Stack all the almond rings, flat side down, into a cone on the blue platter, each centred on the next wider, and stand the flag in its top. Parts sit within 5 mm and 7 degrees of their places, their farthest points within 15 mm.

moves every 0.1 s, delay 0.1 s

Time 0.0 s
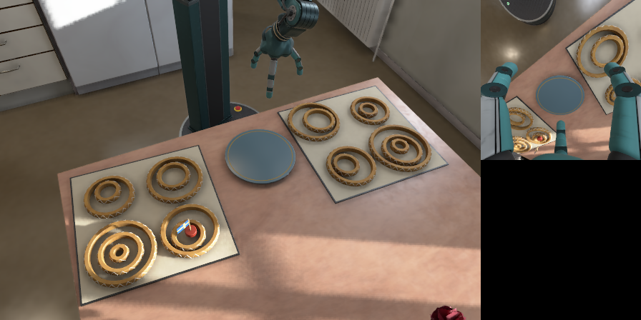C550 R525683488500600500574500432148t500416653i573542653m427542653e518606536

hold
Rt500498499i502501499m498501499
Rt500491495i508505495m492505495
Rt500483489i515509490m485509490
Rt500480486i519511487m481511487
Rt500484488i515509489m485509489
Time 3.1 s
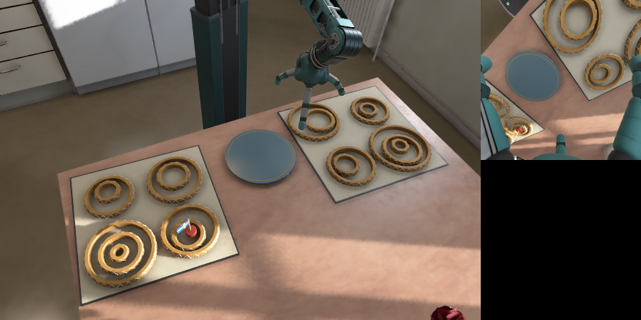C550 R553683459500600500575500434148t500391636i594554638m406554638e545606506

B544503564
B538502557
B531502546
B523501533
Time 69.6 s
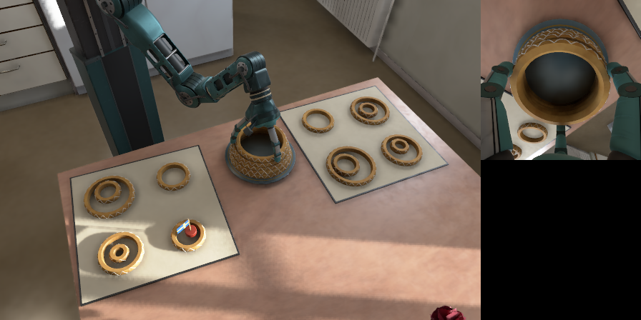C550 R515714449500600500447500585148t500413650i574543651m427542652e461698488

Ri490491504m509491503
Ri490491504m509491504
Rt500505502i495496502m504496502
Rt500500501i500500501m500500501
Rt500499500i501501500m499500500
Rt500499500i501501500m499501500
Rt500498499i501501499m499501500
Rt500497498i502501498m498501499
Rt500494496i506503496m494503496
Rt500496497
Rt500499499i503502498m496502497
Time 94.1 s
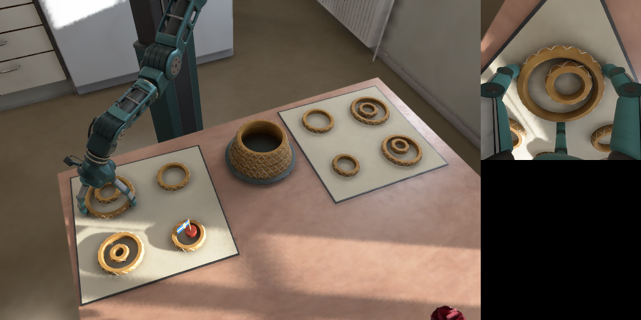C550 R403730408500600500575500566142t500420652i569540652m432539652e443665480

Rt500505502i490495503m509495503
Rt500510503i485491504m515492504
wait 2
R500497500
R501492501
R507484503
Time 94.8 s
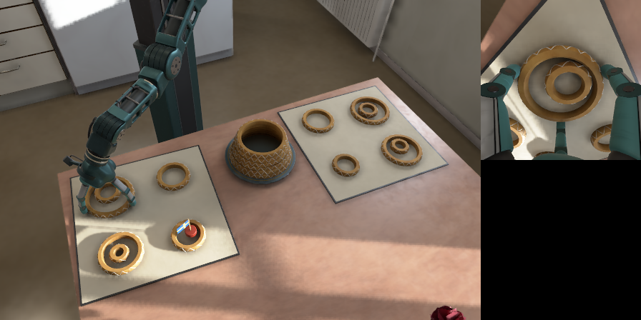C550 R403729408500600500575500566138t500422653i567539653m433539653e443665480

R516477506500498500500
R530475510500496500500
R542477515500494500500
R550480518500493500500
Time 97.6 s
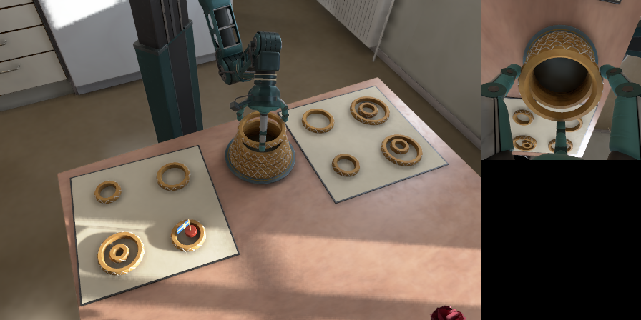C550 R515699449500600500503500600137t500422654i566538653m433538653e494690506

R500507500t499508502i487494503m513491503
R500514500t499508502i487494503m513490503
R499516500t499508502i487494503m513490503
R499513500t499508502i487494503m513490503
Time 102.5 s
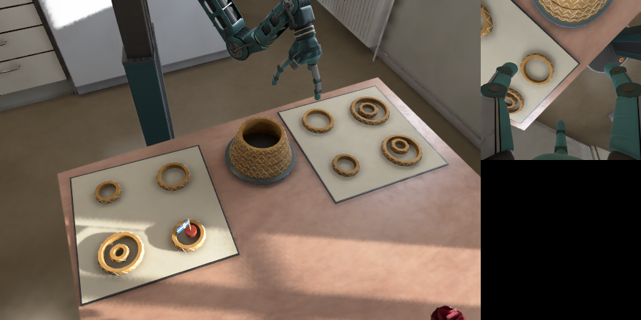C550 R548694499500600500444500583148t500416653i573542652m427542653e500685533

B488499559
B490499550
B492499541
R500500499 B494499530
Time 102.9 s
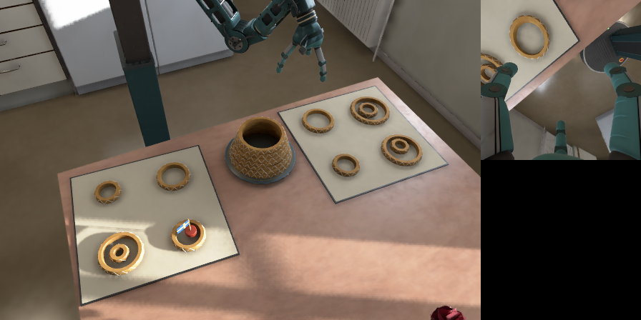C550 R551694517500600500431500572148t500416653i573542652m427542653e498685544

B495500519
R500500499 B498500509
R500500498 B505500502
B516500500
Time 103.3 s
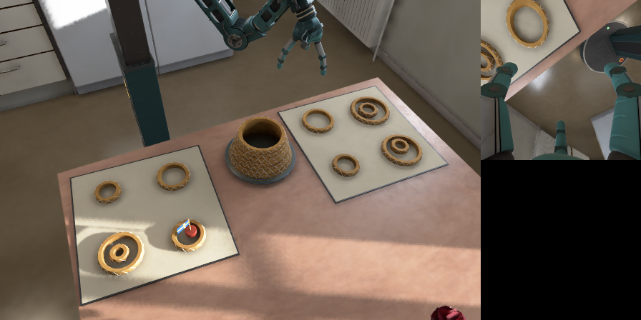C550 R552694522500600500427500568148t500416653i573542652m427542653e497685548

B530500499
B542500500
R505502503 B553500500
B559500501
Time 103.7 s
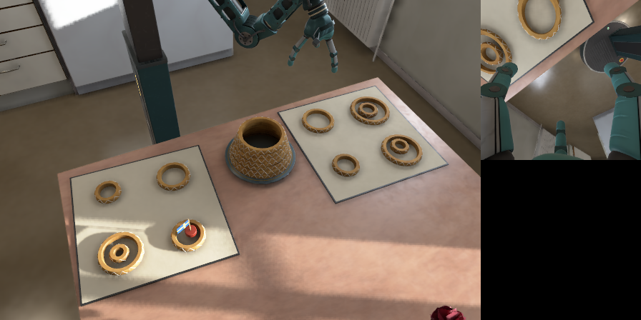C550 R564694527500600500427500569148t500416653i573542652m427542653e507685552

B563500500
B564500500
B562500500
B556500500
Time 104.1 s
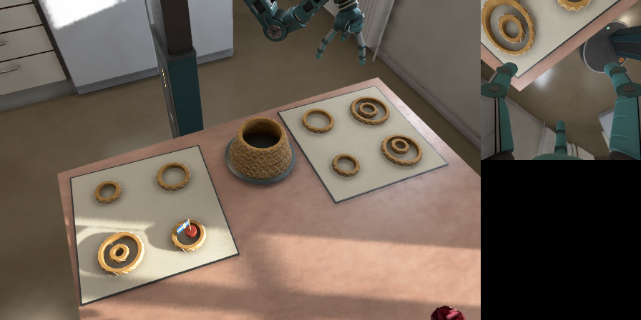C550 R589694538500600500427500569148t500416653i573542652m427542653e531685562

B547500500
B537500500
B524500500
B511500499
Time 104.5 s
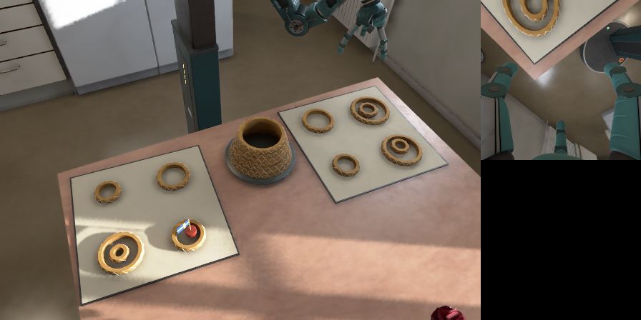C550 R607694546500600500427500569148t500416653i573542652m427542653e550685571

B503500494
B504500484
B508499470
R502501500 B513499458
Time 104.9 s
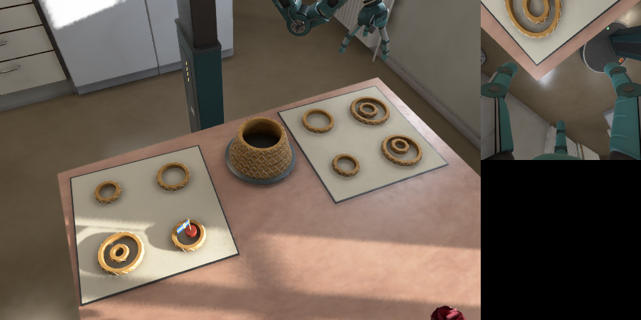C550 R607693543500600500429500571148t500416653i573542652m427542653e553685571

B517499448
R502501499 B520499440
B522498432
R498499499500501500500 B523498426
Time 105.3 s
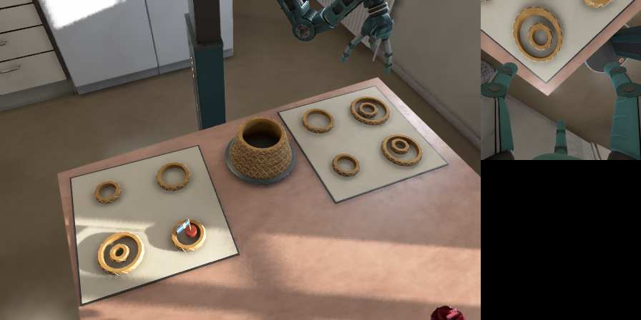C550 R607694526500600500442500581148t500416653i573542652m427542653e557685563

R499500499 B524498424
B525498424
B525498424
B523498427
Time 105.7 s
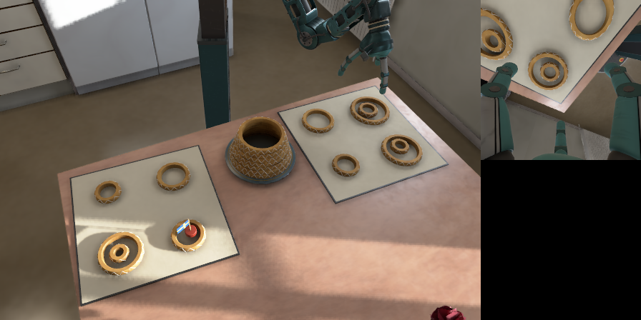C550 R601694502500600500463500593148t500416653i573542652m427542653e562685550

B521498432
B519498440
B516499449
R500499501 B513499459
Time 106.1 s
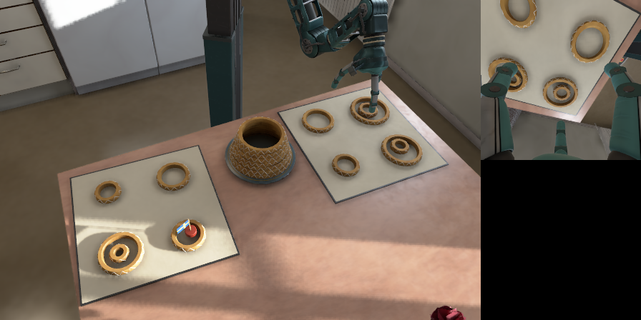C550 R593694483500600500481500598148t500416653i573542652m427542653e563685537

B509499470
B505499482
R500500501
R500500502500499500500
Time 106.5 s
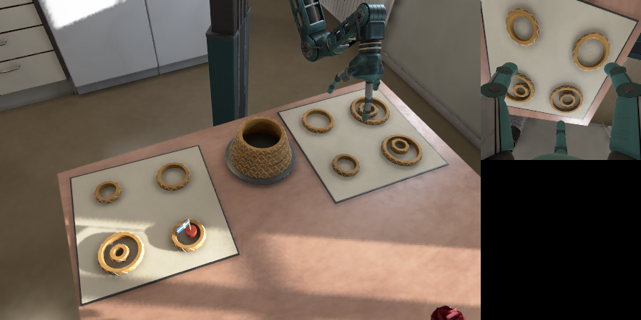C550 R589694477500600500489500599148t500416653i573542652m427542653e563685532

hold
hold
hold
R503500502500499500500 B500500500
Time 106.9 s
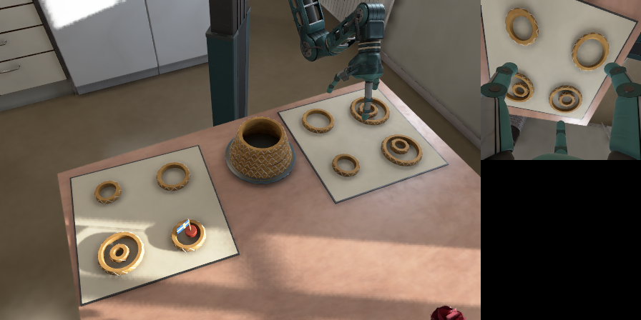C550 R589694478500600500488500599148t500416653i573542652m427542653e563685532

R506500506500498500500
R514508515500495500500
R522518523500492500500
R527529528500490500500
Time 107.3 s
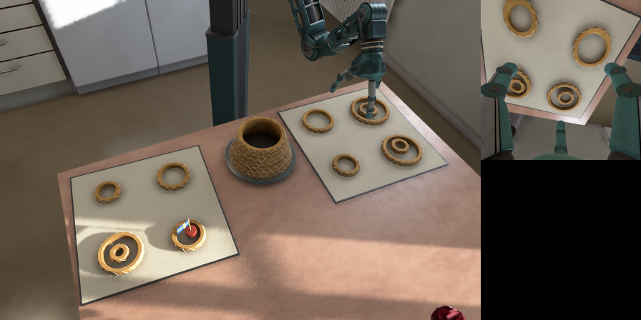C550 R593696482500600500483500598148t500416653i573542652m427542653e564686534

R529535529500490500500
R530538530500489500500
R530536530500489500500
R527531528500490499500
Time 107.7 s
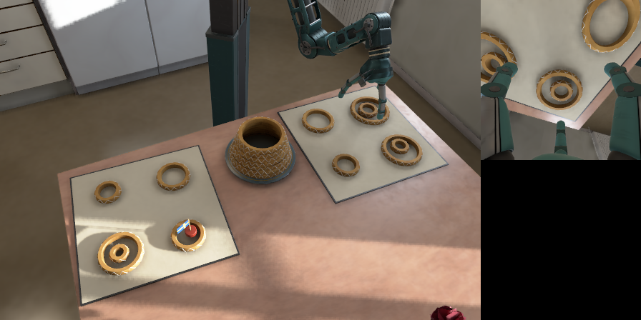C550 R605711494499600500467500595148t500416653i573542652m427542653e563692546

R523525523500491499500
R515516515500494499500
R508508508500497500500
hold
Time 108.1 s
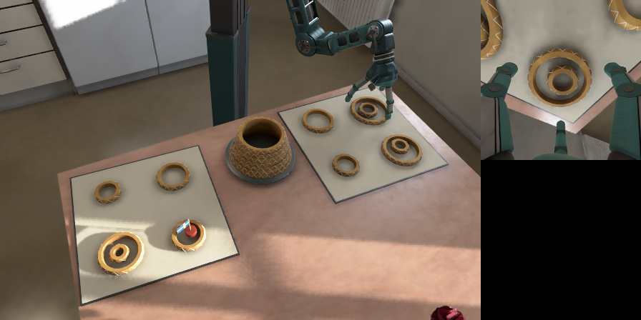C550 R614720503500600500457500590148t500416653i573542652m427542653e562695554

hold
hold
R501505500
R502512501
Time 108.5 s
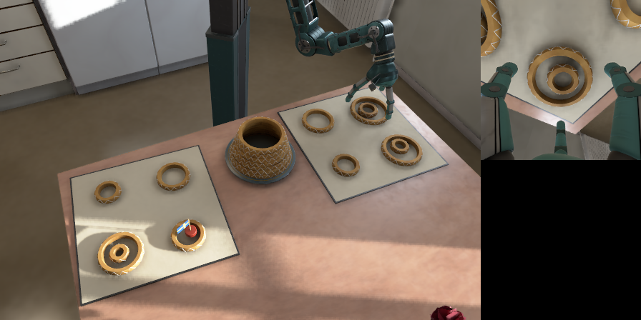C550 R614720503500600500457500590148t500416653i573542652m427542653e562696555

R502518501
R501521500
R500516500
R500509500
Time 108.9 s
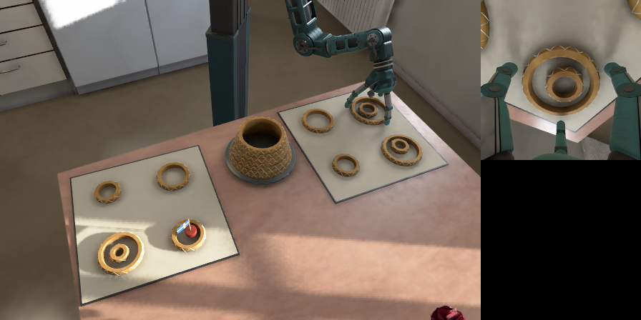C550 R615728503499600500457500590148t500416653i573542652m427542653e560697556

R500504500500500499500
hold
hold
hold
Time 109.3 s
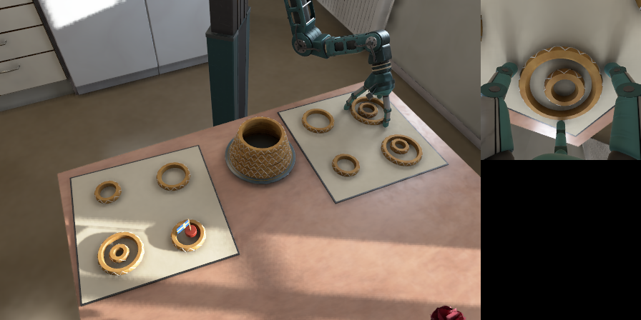C550 R615730503500600500457500590148t500417653i572542652m428542653e559697557

Rt500503500i497498500m502499500
Rt500505500i495497501m504498500
Rt500505500i495497500
Rt500504500i496498500m503498500
Rt500503500i496498500m503498500
Ri496498500m503498500
Rt500498500i499500500m503498500
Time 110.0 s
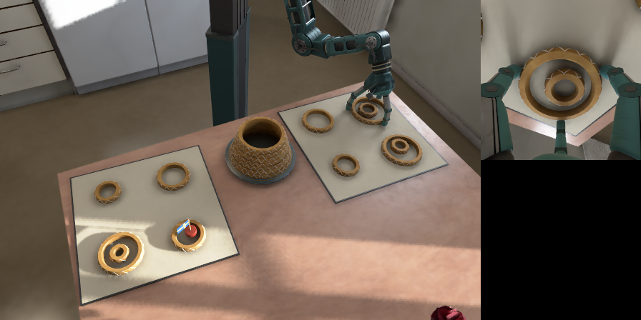C550 R615730503500600500457500590137t500423653i566538652m433539653e559697557

Ri501500500m503498499
Rm503498499
Rm503498500
Rm505497500
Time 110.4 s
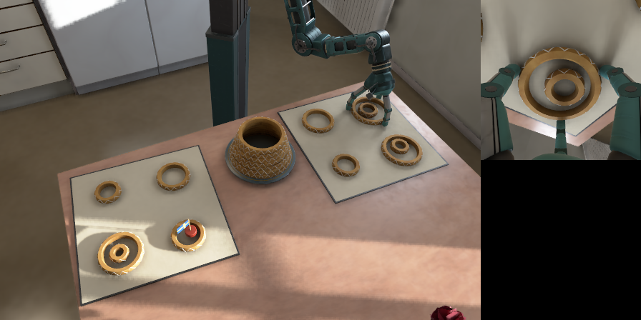C550 R615730503500600500457500590136t500420653i566538652m436537652e559697557

Rt500504500i497498501m503498501
Rt500508501i491495502m508495502
Rt500512502i485492503m513493502
Rt500512502i484491503m515491502
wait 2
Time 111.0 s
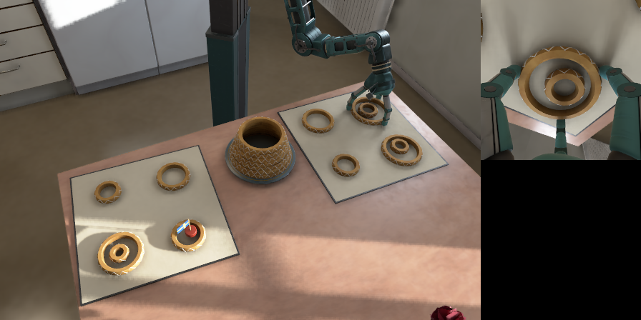C550 R615730503500600500457500590131t500423653i565537653m439535653e559697557

R500497500i486492502
R499493499
R496485497500501500500
R489478494500503500500
R476474488500507500500
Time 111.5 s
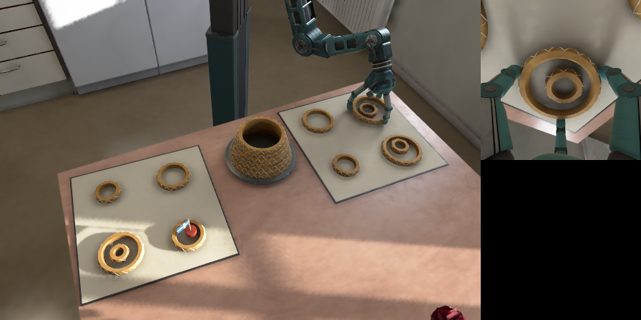C550 R614727503500600500457500590130t500423653i564537653m440535653e559697556

R464475481500511501500
R458477477500513501500
R455478476500514500500
R454479476500514500500
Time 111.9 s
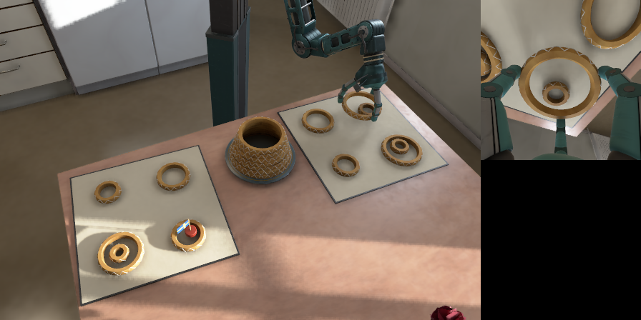C550 R601716496500600500471500596129t500423653i564537653m440534653e558696552

R454480475500514501500
R455481475500514501500
R454481475500515501500
R454481476500515501500
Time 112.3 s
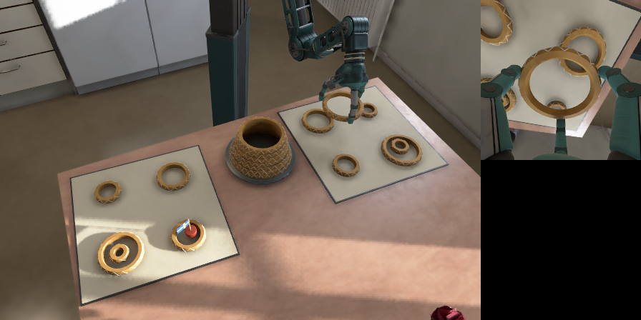C550 R581708485500600500491500600129t500423653i564537653m440534653e554694544

R454481475500514500500
R453483475500514500500
R452486475500514501500
R452488475500514501500
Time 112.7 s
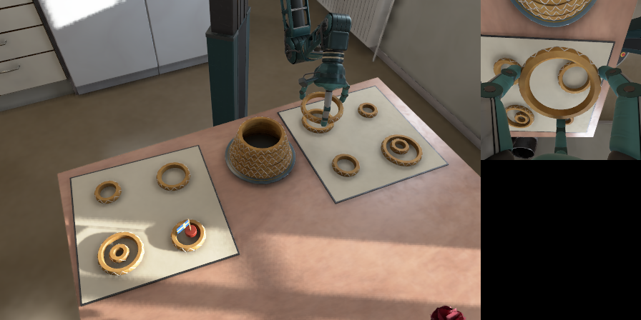C550 R561700474501600500513500599129t500423653i564537653m440534653e549690534

R452490474500514501500
R452493474499513501500
R452495474499512500500
R452497475500512500500
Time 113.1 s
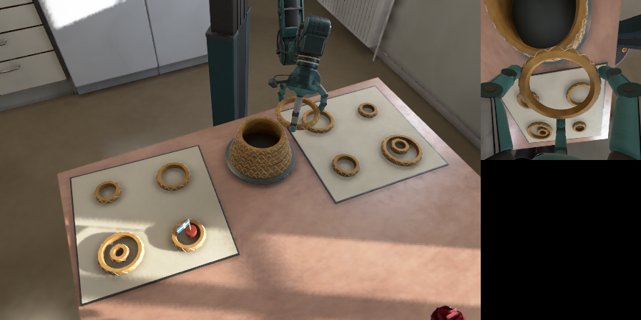C550 R541696463500600501532500595129t500423653i564537653m440534653e541686525

R455498476500511501500
R461499479499509501500t500512502i487493502m512492501
R470500484499507501500
R482500490
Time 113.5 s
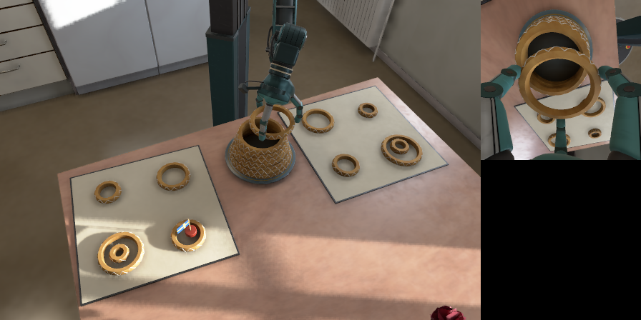C550 R522695452500600501547499588129t500423653i564537653m440534653e532680518

R492500496499502500500
R498500499
hold
R500499500
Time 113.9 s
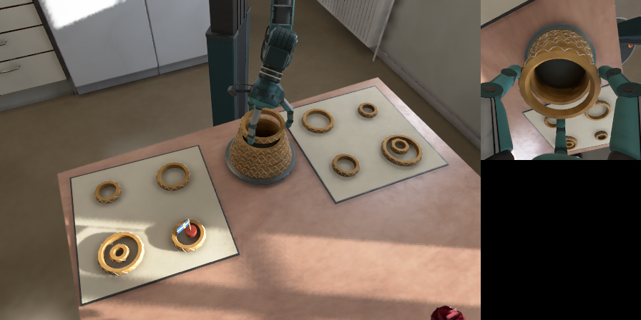C550 R517695449500600500551500586129t500423653i564537653m441534653e530679516

hold
R500500500
R500504500
R499508501i487494502m511492501
R499512501
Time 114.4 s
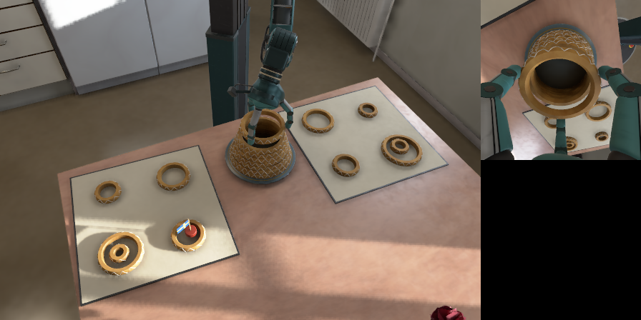C550 R517696449500600500551500586129t500423653i564537653m441534653e530679517

R500515500
R500512500
R500507500
Ri487494502m511492501
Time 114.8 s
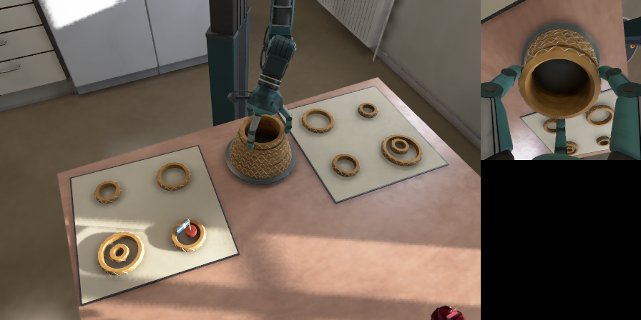C550 R516702449500600500551500586129t500423653i564537653m440534653e530681519

Ri487494502m511492501
Ri487494502m511492501
Ri487494502m511492501
Rt500509502i490495502m508494501
Rt500503501i497498501m503498501
Rt500499500i501500500m499500500
R500500501t500499500i501501500m499501500
Rt500498500i501501500m499501500
Rt500498500i502501500m498501500
R500500500t500495500i505503500m494504500
Rt500497500m492504500
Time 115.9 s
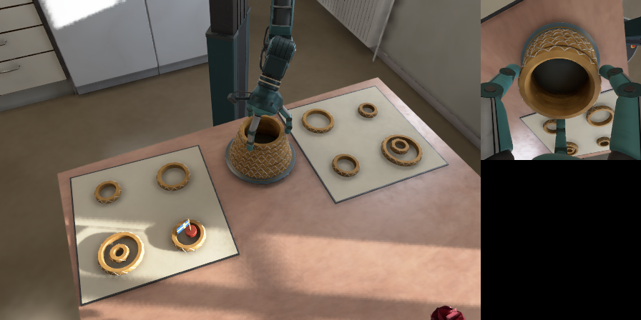C550 R516702450500600500551500586135t500420653i566538653m438536653e530681519

Rt500499500i502501500
hold
R500499500t500501500
R500497500t500501500
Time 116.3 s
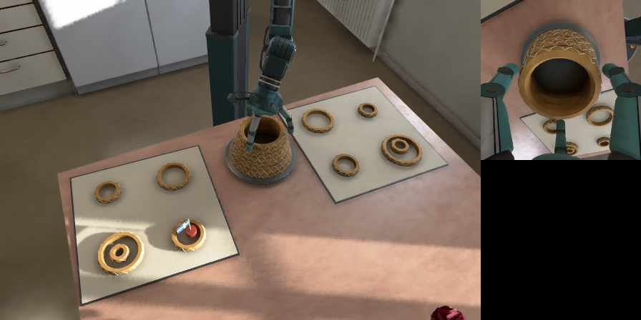C550 R516702450500600500551500586146t500418652i570540653m430540653e530681519

R501493500
R504485500500499500500
R510478500500497500500
R526481501500494500500
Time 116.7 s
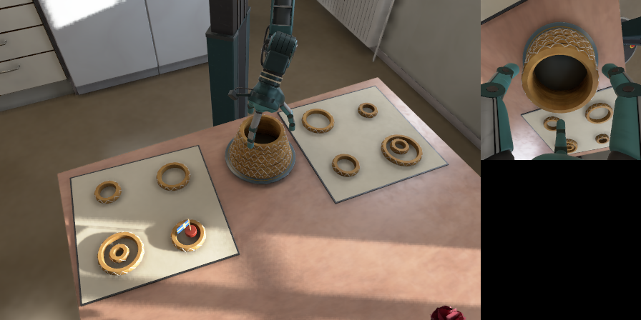C550 R517698449500600500550500587145t500419653i570540653m430540653e530680518

R542488502501491500500
R553494503501488500500
R557497504500487500500
R558502504500487500500
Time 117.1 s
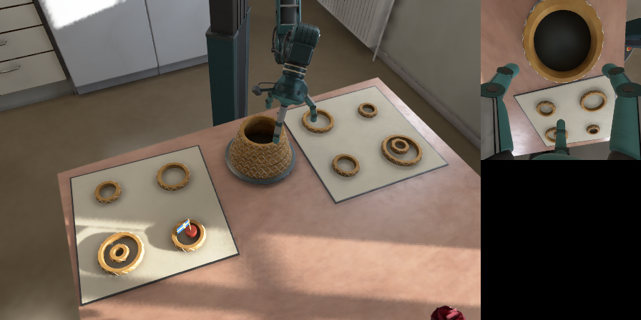C550 R536693450500600500537500593145t500419653i570540653m430540653e537678516

R557505503500487500500
R556509503500487500500
R555512503500487499500
R555515504500488499500
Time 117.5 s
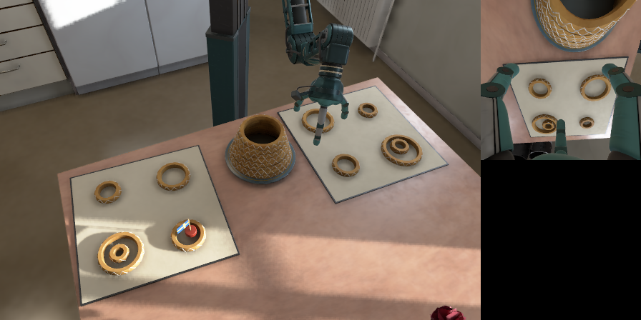C550 R560696452499600500518500598145t500419653i570540653m430540653e549679519

R555517503500488499500
R555518503500488500500
R555518503500488500500
R554518503500489499500
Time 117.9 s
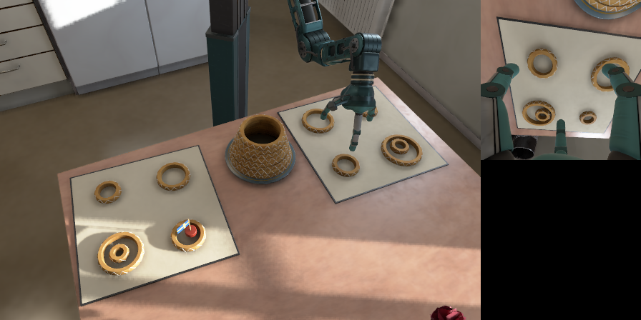C550 R583703454499600501500499600145t500419653i570540653m430540653e559679522

R554519503500490499500
R554519503499490499500
R554519504499490499500
R553519503499490499500
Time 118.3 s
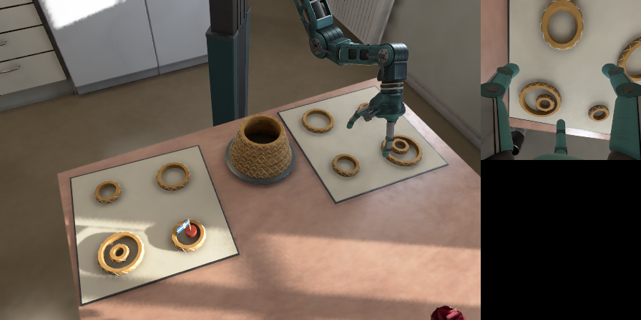C550 R606711455499600501485499599145t500419653i570540653m430540653e568676524

R551519503500491499500
R544516502500493499500
R535512502499494499500
R521508501
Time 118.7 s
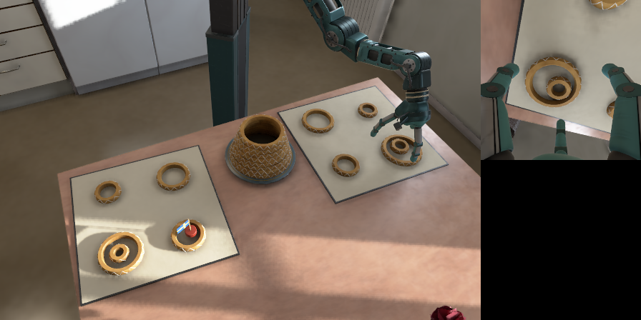C550 R627719457499600501473499596145t500419653i570540653m430540653e579669523

R510504500
R503501499500500500500
hold
R500500500
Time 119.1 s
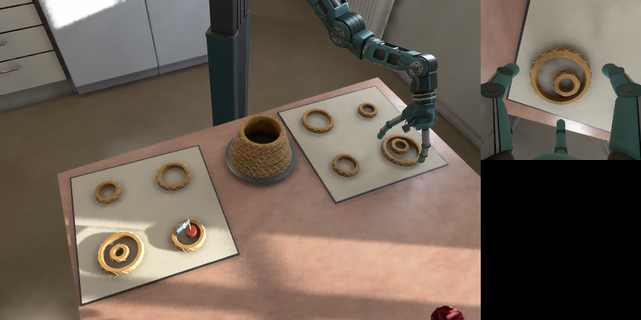C550 R631720457499600500471500596145t500419653i570540653m430540653e582665523

hold
R500501500
R498505499
R497511499
R497518499
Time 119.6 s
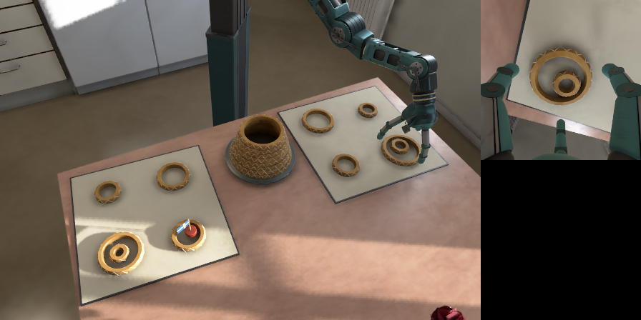C550 R631721457500600500471500596145t500419653i570540653m430540653e582665523

R499521499
R500516500
R500509500
R500504500
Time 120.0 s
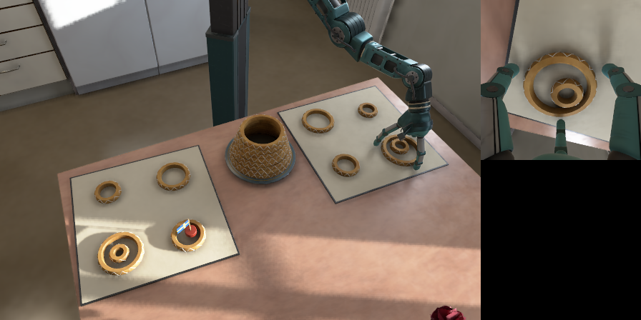C550 R630729456499600501471499596145t500419653i570540653m430540653e582664522

R500501500
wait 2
Rt500503500i498499500m501499500
Rt500505500i496498500m503498500
hold
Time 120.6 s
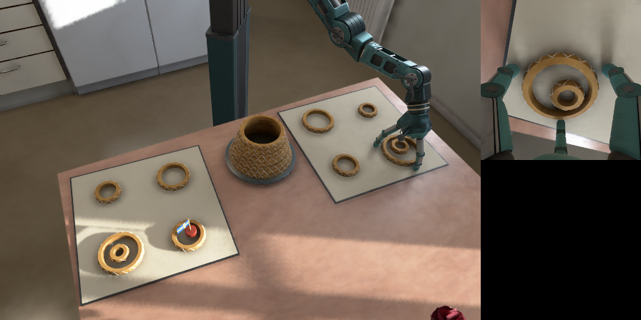C550 R630730456500600500471500596142t500420653i569540653m431540653e582664522

Rt500503500i497498500m503498500
Rt500503500i497498499m503498499
Ri497498499
Rt500502500i497498500m503498500
Rt500503500i496497500m504498500
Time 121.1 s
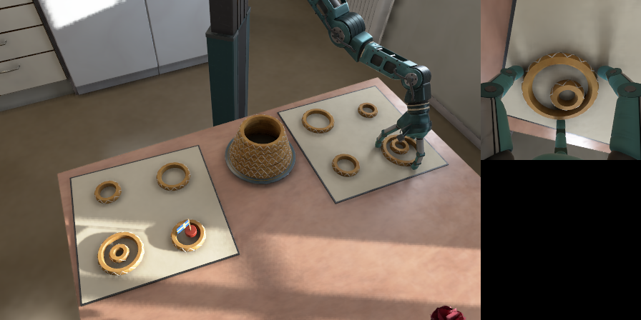C550 R630730456500600500471500596130t500426653i563536652m436537653e582664522

Rt500503500i495497500m504498500
Rt500503500m504498500
Rt500501500
Rt500505501i493496502m508495502
Rt500509502i487492502m513492502
Rt500510502i486492502m514492502
Ri486492501
Rt500509501
hold
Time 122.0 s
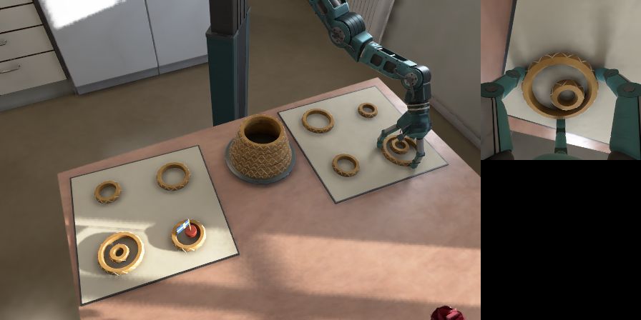C550 R630730456500600500471500596122t500430653i559534653m440535653e582664522

hold
R500497500
R499493500
R494484500500501499500
R486476500500502500500
R471472499500504500500
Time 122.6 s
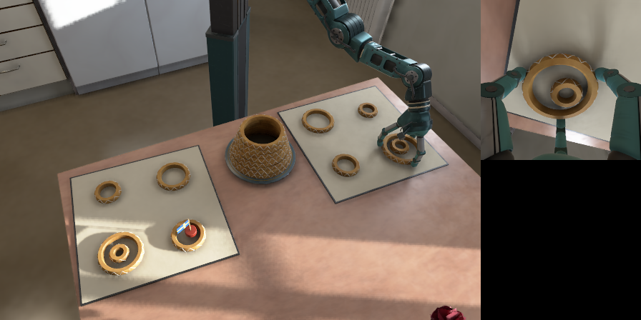C550 R629727456500600500471500596121t500431653i559534653m440535653e581666523

R458472498500507500500
R450475497500509500500
R448476497500509500500
R447477497501510501500
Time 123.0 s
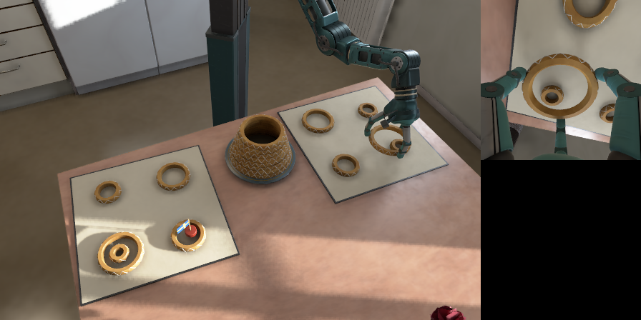C550 R614715455501600499480501598121t500431653i559534653m440535653e572674525

R446478497501511501500
R446479497501511501500
R446479497500511500500
R446479497500511500500
